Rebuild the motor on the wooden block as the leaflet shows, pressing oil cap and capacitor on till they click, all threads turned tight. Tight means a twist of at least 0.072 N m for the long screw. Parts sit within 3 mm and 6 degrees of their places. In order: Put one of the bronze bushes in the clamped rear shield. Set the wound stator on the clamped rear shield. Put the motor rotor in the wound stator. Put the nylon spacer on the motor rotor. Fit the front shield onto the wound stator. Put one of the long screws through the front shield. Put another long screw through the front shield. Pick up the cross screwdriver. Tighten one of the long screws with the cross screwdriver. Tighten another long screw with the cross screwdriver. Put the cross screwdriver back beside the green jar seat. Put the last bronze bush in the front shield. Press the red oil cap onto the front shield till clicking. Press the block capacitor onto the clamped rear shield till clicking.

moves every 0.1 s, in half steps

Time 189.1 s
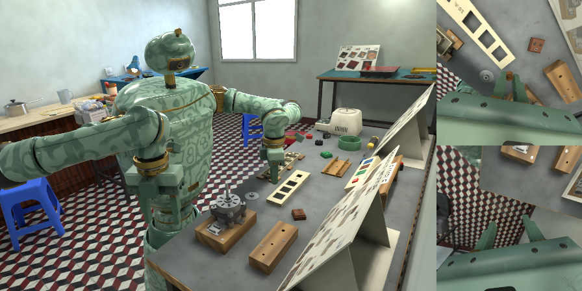C523 R460595374500600500599500483056e389553372 L536618447500600500497500400015e564580512

L469476482
L449460469
L434450461
L425442454
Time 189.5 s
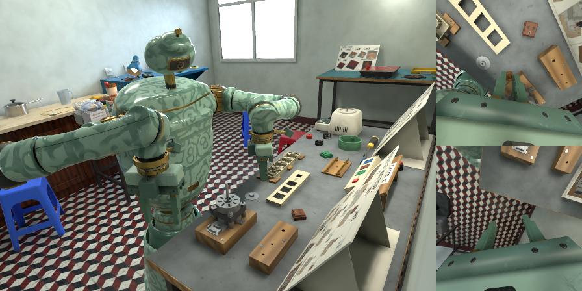C523 R460595374500600500599500483056e389553372 L524610440500600500497500400015e561572503

L418436449e457444423
L414438447
L416444447
L425456454
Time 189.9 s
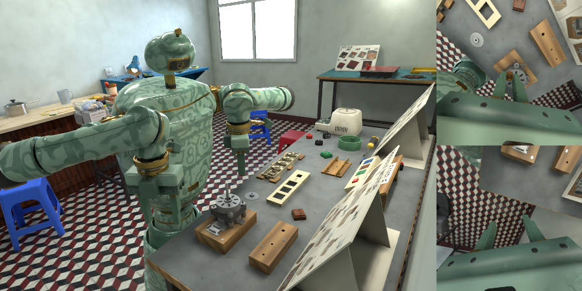C523 R460595374500600500599500483056e389553372 L507597429500600501497501400015e550560487

L436468462
L454482472
L469490482
L485496492
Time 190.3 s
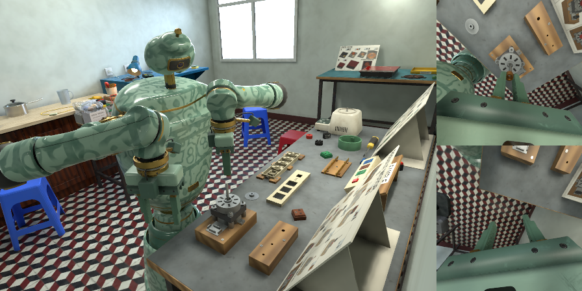C523 R460595374500600500599500483056e389553372 L498594424500600500497500400015e542555479

hold
L500498502
hold
hold
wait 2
